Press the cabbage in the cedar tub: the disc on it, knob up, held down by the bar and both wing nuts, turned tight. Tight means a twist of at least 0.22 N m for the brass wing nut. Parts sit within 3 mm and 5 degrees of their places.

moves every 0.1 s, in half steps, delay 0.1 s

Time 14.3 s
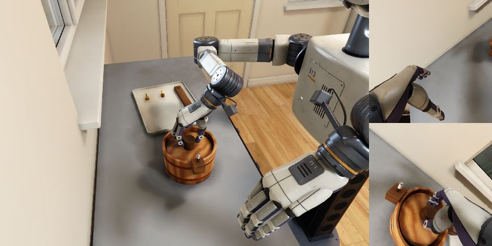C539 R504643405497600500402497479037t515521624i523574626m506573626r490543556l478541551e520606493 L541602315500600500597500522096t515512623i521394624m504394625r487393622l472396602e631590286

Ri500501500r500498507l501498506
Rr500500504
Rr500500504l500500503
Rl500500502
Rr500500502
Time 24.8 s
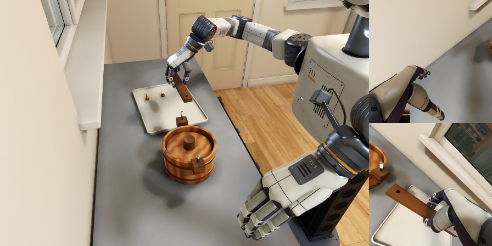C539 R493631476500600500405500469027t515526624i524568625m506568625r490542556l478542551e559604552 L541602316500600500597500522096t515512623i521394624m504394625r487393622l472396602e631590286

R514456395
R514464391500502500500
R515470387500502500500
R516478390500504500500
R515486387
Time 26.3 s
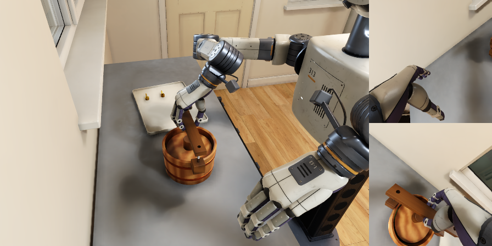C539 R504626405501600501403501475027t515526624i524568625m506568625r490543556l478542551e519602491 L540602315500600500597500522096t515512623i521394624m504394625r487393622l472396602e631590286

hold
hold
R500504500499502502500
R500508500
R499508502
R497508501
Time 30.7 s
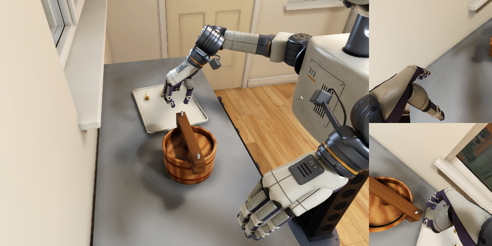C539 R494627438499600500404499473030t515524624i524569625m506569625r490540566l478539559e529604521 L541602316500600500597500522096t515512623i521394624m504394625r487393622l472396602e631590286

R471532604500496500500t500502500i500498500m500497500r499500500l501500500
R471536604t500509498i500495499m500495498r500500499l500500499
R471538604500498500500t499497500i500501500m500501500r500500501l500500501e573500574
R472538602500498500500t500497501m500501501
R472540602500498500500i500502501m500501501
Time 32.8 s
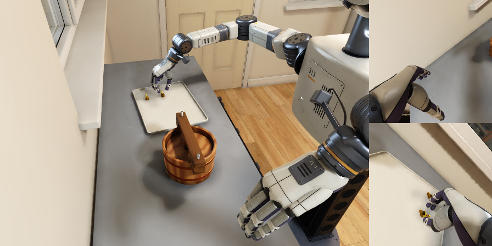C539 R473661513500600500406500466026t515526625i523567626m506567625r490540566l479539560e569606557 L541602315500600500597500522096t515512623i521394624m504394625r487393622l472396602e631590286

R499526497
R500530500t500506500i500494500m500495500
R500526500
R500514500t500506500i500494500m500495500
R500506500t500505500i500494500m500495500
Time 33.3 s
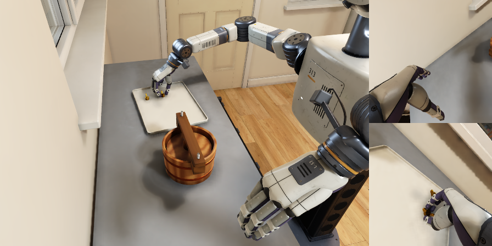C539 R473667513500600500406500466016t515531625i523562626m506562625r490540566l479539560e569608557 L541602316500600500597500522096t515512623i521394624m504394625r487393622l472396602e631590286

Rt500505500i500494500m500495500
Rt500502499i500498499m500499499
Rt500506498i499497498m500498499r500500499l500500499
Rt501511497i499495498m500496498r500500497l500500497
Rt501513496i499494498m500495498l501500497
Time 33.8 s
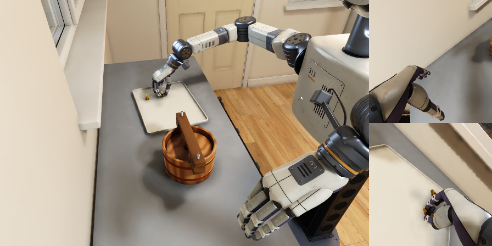C539 R473668513500600500406500466012t515533625i524559626m506560625r490540566l479539559e569608557 L541602315500600500597500522096t515512623i521394624m504394625r487393622l472396602e631590286

R500494500t501512496r500500497
R500486500500498500500t501512496i499493498m499494497r500500497l501501497
R500476500500490500500r500500497
R501470498500482500500r500500497l500500498
R501468489500472500500r500500497l500500498
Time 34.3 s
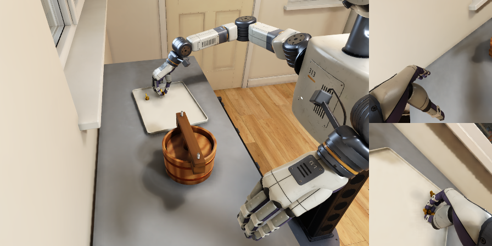C539 R473664513500600500408500462010t515535624i524558626m506560625r490540561l479540555e569607557 L541602315500600500597500522096t515512623i521394624m504394625r487393622l472396602e631590286

R504466478500464500500
R511462459500462500500t503511497m500494498r500501497l500501498
R517456444500460500500e483492494
R521452430500460500500e478496489
R523448422498460499500m500495498r499501499l500501499e473498487
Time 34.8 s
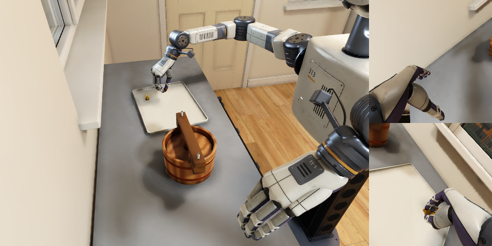C539 R476654503500600501425500434009t515535624i524558626m506559625r490541557l479541552e566607556 L541602316500600500597500522096t515512623i521394624m504394625r487393622l472396602e631590286

R525454418499460497500e467504481
R523452418500460500500
R524454416500460500500i498493498r500502499
R524454416498460499500
R525456414498460499500
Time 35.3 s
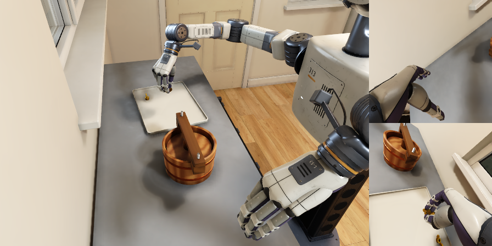C539 R482642482500600501454500411009t515535624i524558626m506559625r490543556l478542551e558607551 L541602315500600500597500522096t515512623i521394624m504394625r487393622l472396602e631590286

R524458416500460500500
R525460414500460500500e446498456
R525462412501460498500e444492450
R526464410501460498500
R526466410498460499500
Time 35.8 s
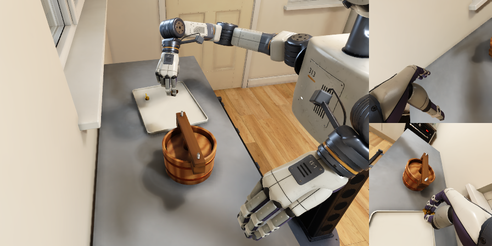C539 R489631459500600501489501401009t515535624i524558626m506559625r490543556l478542551e544607540 L541602316500600500597500522096t515512623i521394624m504394625r487393622l472396602e631590286

R526470410498460499500
R525476412500460500500
R522484419500462500500
R521494430500462500500e464496438
R515502447498468499500e475498452
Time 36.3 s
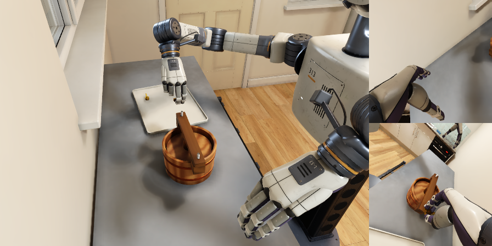C539 R495625436500600500525500403009t515535624i524558626m506559625r490543556l478542551e530607522 L541602315500600500597500522096t515512623i521394624m504394625r487393622l472396602e631590286

R511508463498478499500
R506508483500488500500
hold
hold
R500500500
hold
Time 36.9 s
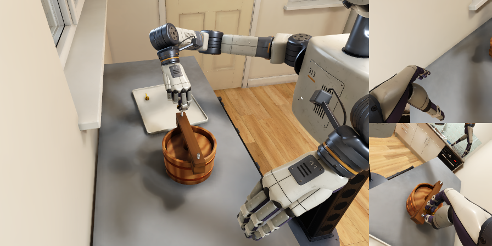C539 R497626430500600500539500408009t515535624i524558626m506559625r490543556l478542551e526606514 L541602316500600500597500522096t515512623i521394624m504394625r487393622l472396602e631590286

hold
R497506501498500499500
R496512503499500497500
R498512504499500497500
R500510500
R500510500
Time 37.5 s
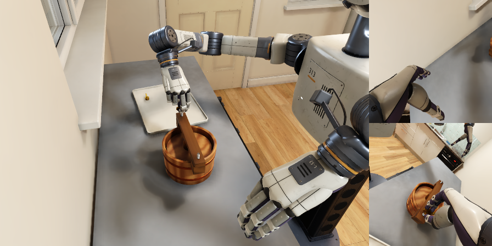C539 R497628430502600499539499408009t515535624i524558626m506559625r490543556l478542551e526608514 L540602315500600500597500522096t515512623i521394624m504394625r487393622l472396602e631590286

R500512500
Rt503511496i498492497
hold
R500500500
hold
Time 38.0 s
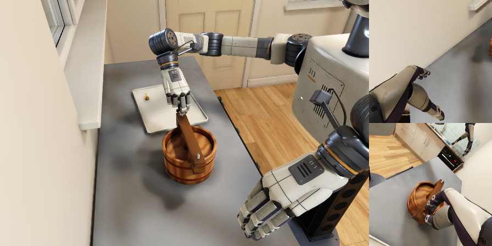C539 R497630430501600499539499408009t515534624i524558626m506559625r490543556l478542551e526609514 L541602315500600500597500522096t515512623i521394624m504394625r487393622l472396602e631590286

hold
R500506500t503521492i498488495m500491496r500499501l500500501
R500512500t505533485i496482492m499486493
R500512500t506537481i496480490m499483491
R500508500t505528488i497485494m500487494
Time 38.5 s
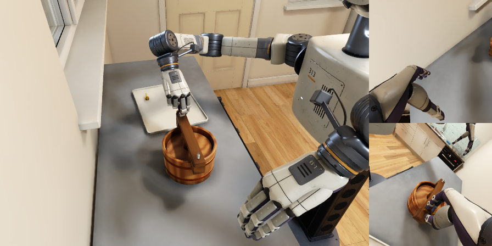C539 R497631430502600499539499408007t515536624i523558625m505558625r490542557l478542552e526609515 L541602315500600500597500522096t515512623i521394624m504394625r487393622l472396602e631590286

Rt501509497i500494498m501496498
R500498500502500501500t499498500i500501500m501502500
R501496498t499497500i500503500m500504500
R504496496501500503500t500495500i500505500m500506500
R519496494t500486499i500516499m500515500r500499504l500500501
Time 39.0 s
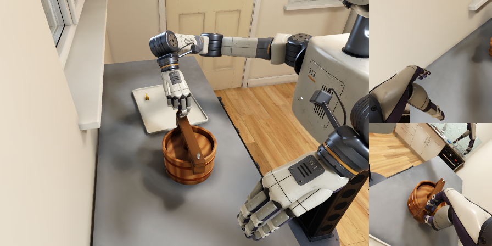C539 R497632430501600500539500408014t515532624i524560625m506561625r490542557l478542552e526610515 L541602315500600500597500522096t515512623i521394624m504394625r487393622l472396602e631590286

R532498489t500485500i500513500m500512501l501498505
R538500477t500491500m500507500l501499503
R535500466t500499500i500501500r500498504l501497504
R518500455l501498503e488496474
R501500453t501506500r500499503e486494466
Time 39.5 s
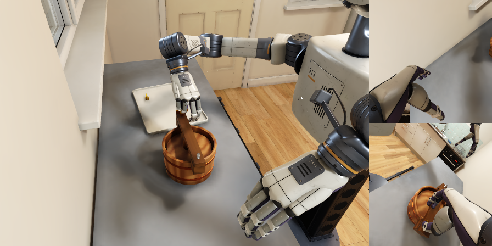C539 R505631425500600500539500408043t514515624i524573625m506573625r490540562l479539557e526610514 L540602316500600500597500522096t515512623i521394624m504394625r487393622l472396602e631590286

R479500461t501507500r500500502e485492463
R466500474t499507500l500501501
R458502495t498505500r500501502
R457502515t497503500l500501501
R469502531
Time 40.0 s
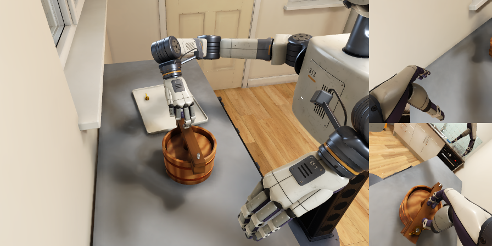C539 R498631418500600500539500408034t518524624i524573625m506574625r490540566l479539559e523608506 L541602315500600500597500522096t515512623i521394624m504394625r487393622l472396602e631590286

R485500539t496498500
R504502542t497496500
R521502539t498494500
R535502524t500492500
R543500508t503493501
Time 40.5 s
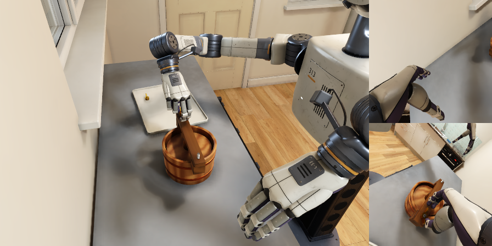C539 R498631427500600500539500408035t510524624i524573625m506574625r490541566l479539560e525609512 L540602315500600500597500522096t515512623i521394624m504394625r487393622l472396602e631590286

R542500487t505495501
R535500470t507499501
R520500459t507502500
R502500456t505506500e486494469
R481500462t502507499e485492463
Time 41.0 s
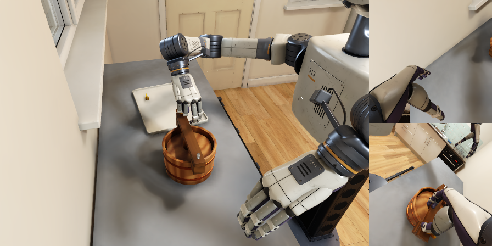C539 R505632422500600500539500408045t517513625i524573625m506574625r490541566l479539560e526610513 L541602316500600500597500522096t515512623i521394624m504394625r487393622l472396602e631590286

R467500472t500508499e487494467
R460502491t498507499e490496475
R457502510t496505500e497498492
R468502529t495502500e504498511
R482502540t495499500
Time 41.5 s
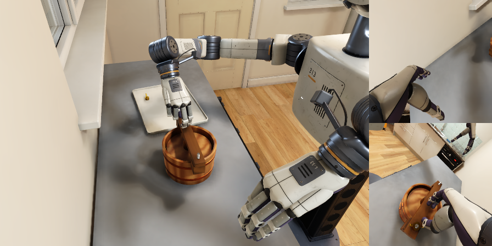C539 R497632419500600500539500408033t519525624i524573625m506574625r490541566l479539560e523609506 L541602315500600500597500522096t515512623i521394624m504394625r487393622l472396602e631590286

R501502543t495496500
R518502540t497494501
R534502526t499493501
R542502510t502493501
R543500490t504495501
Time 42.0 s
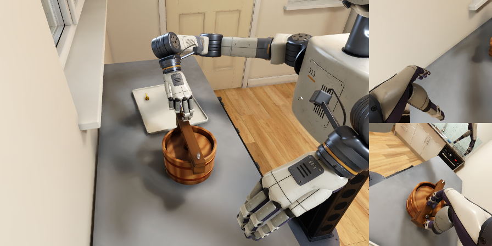C539 R499632428500600500539500408038t509521624i524573625m506574625r490541566l479539560e526609514 L540602315500600500597500522096t515512623i521394624m504394625r487393622l472396602e631590286

R537500474t506499501
R521500461t507502501
R504500455t506505500
R485500459t504508499
R470500470t501509499
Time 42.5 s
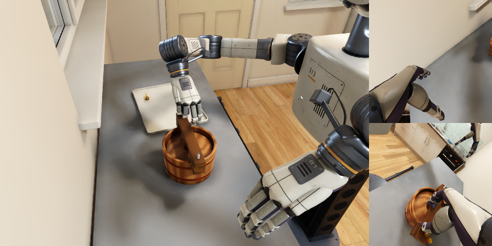C539 R504632420500600500539500408044t518514625i524573625m506574625r490541566l479539560e525610511 L541602316500600500597500522096t515512623i521394624m504394625r487393622l472396602e631590286

R461500489t498508499
R458500508
R467502526t495502500e501492507
R480502537t494499500
R497502543t495497500
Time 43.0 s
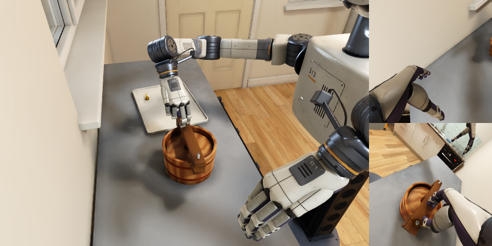C539 R496632421500600500539500408032t518527624i524573625m506574625r490541566l479539560e523609507 L541602315500600500597500522096t515512623i521394624m504394625r487393622l472396602e631590286

R515502541t496494500
R532502529t499493501
R542502514t501493501
R544500493t504495501
R539500475t505497501
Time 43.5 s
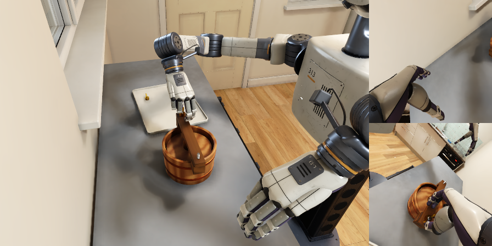C539 R501632428500600500539500408040t509519624i524573625m506574625r490541566l479539560e526610515 L540602316500600500597500522096t515512623i521394624m504394625r487393622l472396602e631590286

R523500462t507501501
R506500456t506504500
R486500460t504507500
R471500468t501508499
R461502485t498508499e490490475
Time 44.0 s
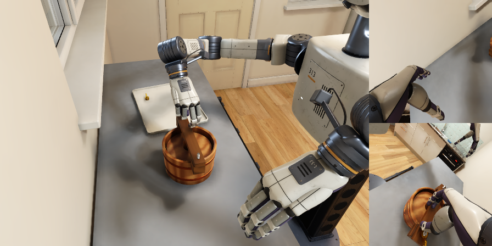C539 R503632419500600500539500408042t519516625i524573625m506574625r490541566l479539560e524610510 L541602316500600500597500522096t515512623i521394624m504394625r487393622l472396602e631590286

R458502504t496506499
R465502525t495503500
R477502538t495500500
R497502543t495497500
R513502542
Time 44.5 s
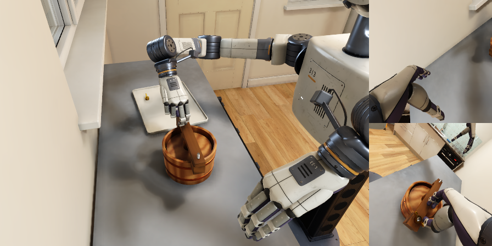C539 R495632423500600500539500408031t515527624i524573625m506574625r490541566l479539560e524609508 L541602315500600500597500522096t515512623i521394624m504394625r487393622l472396602e631590286

R529502532t498493501
R536500518t501493501
R527500504t503494501
R513500495t505497501
Rt506499500
